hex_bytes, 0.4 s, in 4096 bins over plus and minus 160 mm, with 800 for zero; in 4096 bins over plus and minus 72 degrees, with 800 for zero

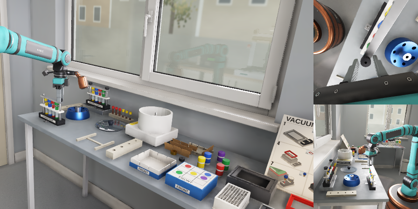R -488 385 1343, 0 100 0, -9 0 100, 38. Camera 533, 3 26 97, 99 -10 0

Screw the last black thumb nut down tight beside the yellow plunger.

7D67F277E80280180DA68
